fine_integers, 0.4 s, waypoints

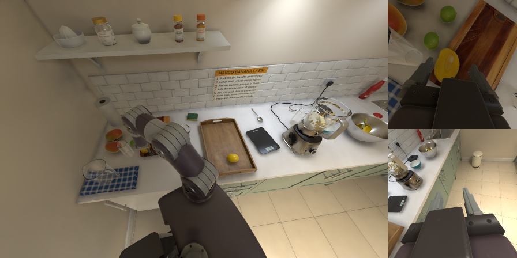R 488 -308 1301, 88 0 -47, 0 -100 0, 51. L -107 666 1002, -4 61 -79, 100 7 1, 90. Base. Head 62 52. Camera -25 67 1776, 29 55 -79, 88 -47 0
48829,-30777,130100,-26917,18,-16151,5054,-10727,66571,100205,-17731,-18962,-6138,9045,0,0,0,10851,9038

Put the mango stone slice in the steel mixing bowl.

48802,-30693,130132,-26930,16,-16135,5054,-10615,66776,100057,-17735,-18961,-6132,9045,-7,4,0,10840,9040
